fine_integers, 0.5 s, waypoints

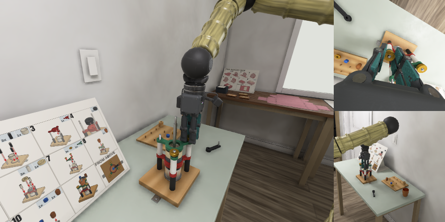R 689 -208 169, 0 0 -100, 42 91 0, 23. Base. Camera 768 244 423, 0 -94 -35, -100 -1 3
68929,-20827,16912,6800,30663,29,2321,0,0,0

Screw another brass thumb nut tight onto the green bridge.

68936,-20790,17000,12981,28596,32,1948,-6,3,3
